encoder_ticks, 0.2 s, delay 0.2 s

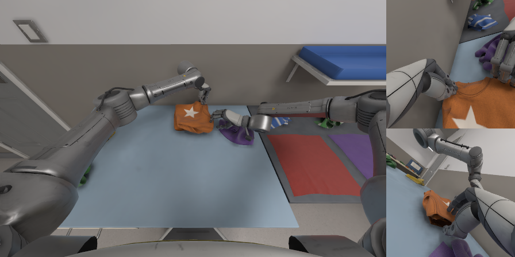R joints 73 61 -102 87 -133 -31 -144, 641 -127 815, 30 58 -76, 35 67 65, 38, tips 14 24 134, 25 78 135, 6 78 136, -11 78 132. L joints 76 21 -64 66 71 -58 7, 777 -61 861, -3 4 -100, -62 78 6, 0, tips 18 -47 134, 26 -52 135, 6 -53 136, -11 -51 132. Torso joints 643. Base. Head 0 48. Camera 136 -2 1340, 67 0 -75, 0 -100 0
2881,2740,892,3041,529,1700,414,38,14,24,134,25,78,135,6,78,136,-11,78,132,2908,2282,1323,2802,2855,1387,2132,0,18,-47,134,26,-52,135,6,-53,136,-11,-51,132,643,0,0,2048,2047,2594

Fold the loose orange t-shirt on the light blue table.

2866,2724,904,3026,532,1695,402,38,14,23,135,25,78,135,6,78,136,-11,78,132,2908,2282,1323,2803,2855,1387,2132,0,23,-86,111,18,-29,123,5,-40,128,-11,-52,132,643,0,0,2048,2048,2594
